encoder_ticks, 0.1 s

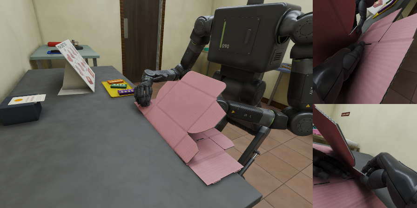R joints -5 28 -2 105 97 -46 -55, 410 -159 821, 27 64 -72, 64 44 63, 0, tips 15 40 124, 20 55 125, 2 50 124, -12 47 121, -27 50 109. L joints -3 15 -43 112 3 -39 5, 336 -45 732, 28 -25 -93, -68 62 -38, 29, tips 55 -104 74, 27 -143 97, 5 -153 103, -18 -144 99, -40 -123 85. Torso joints 294. Base. Camera 764 412 1143, -52 -74 -43, -83 56 5
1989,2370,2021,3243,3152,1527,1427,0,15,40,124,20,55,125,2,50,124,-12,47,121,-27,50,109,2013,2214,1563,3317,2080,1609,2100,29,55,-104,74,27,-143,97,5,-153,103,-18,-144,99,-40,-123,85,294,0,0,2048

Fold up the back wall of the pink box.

1992,2389,2003,3256,3105,1546,1543,0,18,75,104,19,33,114,5,38,118,-11,45,120,-28,51,109,2028,2204,1561,3304,2088,1557,2102,14,55,-104,74,26,-141,99,3,-139,115,-19,-143,97,-41,-123,85,293,0,0,2048
